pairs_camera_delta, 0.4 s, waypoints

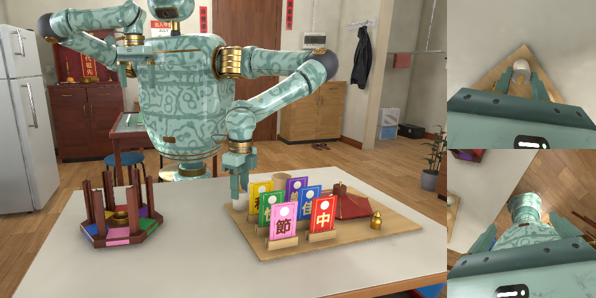R -286 -215 991, 1 96 28, -89 -12 43, 110. L 45 119 834, 0 96 28, 55 -24 80, 38. Base. Camera 403, 0 -96 -28

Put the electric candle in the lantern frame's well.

R: position x=+0 y=+0 z=+0 | L: position x=-1 y=-19 z=-6 rotation rx=+0.1 ry=-1.7 rz=-0.5 grip=-6 | base forward=+0 left=+0 turn_left=+0.0
